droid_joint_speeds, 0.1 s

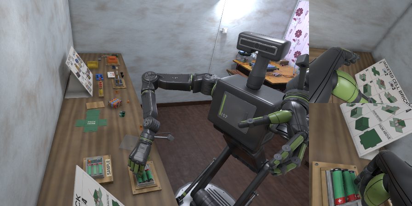R joints 85 46 -106 106 -143 31 -124, 533 -95 42, 22 15 -96, 78 57 26, 0, tips 21 44 80, 18 45 124, 6 43 75, -10 40 66, -22 38 60. L joints 130 60 -83 121 67 -97 144, 472 260 476, 79 -39 -47, -39 -91 10, 96, tips 15 12 123, 21 -106 124, 4 -106 125, -13 -107 122, -28 -104 102. Torso joints 384. Base. Camera 871 390 755, -53 -68 -51, -81 57 8

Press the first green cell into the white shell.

[0.25, 0.05, 0.00, 0.21, 0.24, 0.17, -0.06, 1.00, 0.000, 0.000, 0.000, 0.000, 0.000, 0.000, 0.000, 0.000, 0.000, 0.000, 0.000, 0.000, 0.000, 0.000, 0.000, 0.01, 0.01, 0.01, 0.02, 0.01, -0.01, 0.00, 0.00, 0.000, 0.000, 0.000, 0.000, 0.000, 0.000, 0.000, 0.000, 0.000, 0.000, 0.000, 0.000, 0.000, 0.000, 0.000, 0.000, 0.000, 0.000, 0.00]
